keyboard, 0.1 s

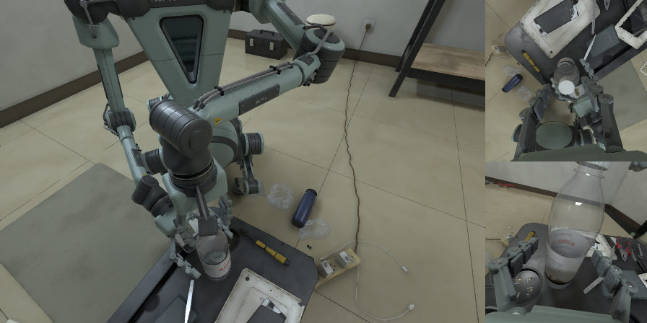R -76 541 214, 76 30 -57, -60 0 -80, 105. L -75 403 213, 0 100 0, -84 1 -54, 64. Camera 892, -1 72 70, 100 2 0

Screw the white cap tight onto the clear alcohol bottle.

R> x1 L> r1
